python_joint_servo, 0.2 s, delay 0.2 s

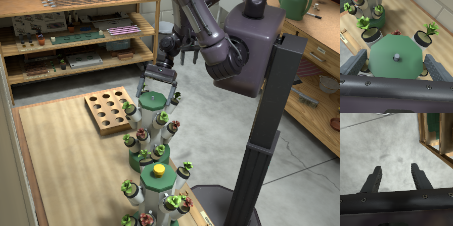R joints 119 61 -132 130 -68 0 -159, 357 -252 221, 0 0 -100, 74 68 1, 55. L joints 145 2 -138 137 -70 34 103, 303 261 336, -5 70 -71, 100 7 0, 110. Torso joints 844. Base. Camera -155 1260 1138, 28 -73 -62, -91 -42 8
right.servo_j([2.073, 1.068, -2.307, 2.261, -1.195, -0.003, -2.779])
right.gripper.move(0.055)
left.servo_j([2.523, 0.035, -2.407, 2.390, -1.228, 0.585, 1.803])
left.gripper.move(0.110)
torso.move(0.844)
base.move(0.000, 0.000, 0.000)

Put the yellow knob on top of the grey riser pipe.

right.servo_j([2.073, 1.069, -2.307, 2.263, -1.195, -0.004, -2.778])
left.servo_j([2.572, 0.055, -2.390, 2.402, -1.246, 0.623, 1.771])
